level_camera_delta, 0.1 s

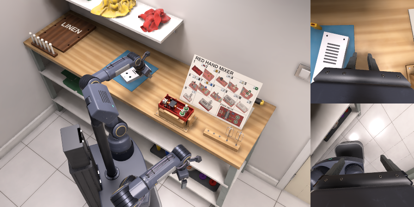R 88 1417 652, 0 100 0, 29 0 -96, 110. L -77 1413 1348, 34 90 29, 67 -1 -74, 32. Base. Camera 1484, -2 79 62, 100 2 0

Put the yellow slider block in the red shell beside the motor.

R500500500500500500500 L482507557509505494500 B500500500
